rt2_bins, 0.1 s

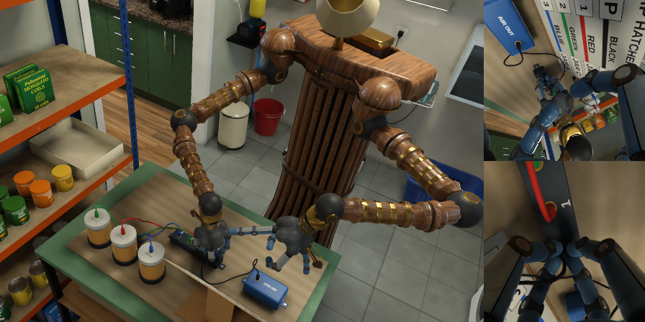R 652 65 78, -10 4 -99, -69 72 9, 13, tips 0 -17 178, 16 2 179, 1 15 180, -16 -3 180. L 655 306 321, 31 -37 -87, 77 64 0, 28, tips 0 24 163, 146 0 157, 0 -24 163, -147 0 157. Base. Camera 1339 731 1364, -58 -50 -65, -71 69 11

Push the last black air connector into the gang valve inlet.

0 128 128 129 128 128 128 212 128 124 129 132 128 128 128 134 128 123 129 128 128 128 128 128 128 128 218 128 128 128 128 128 128 128 128 128 128 128 128 128 128 128
